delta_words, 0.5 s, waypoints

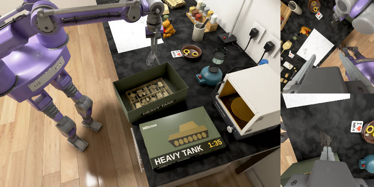R 36 629 732, 0 100 0, 100 0 5, 2. L -80 341 900, 0 100 0, -48 0 -87, 80. Camera 1501, -4 80 60, 100 5 0

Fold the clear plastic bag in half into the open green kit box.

R left 35 up 2 near 22 cw 20 open 2 L right 0
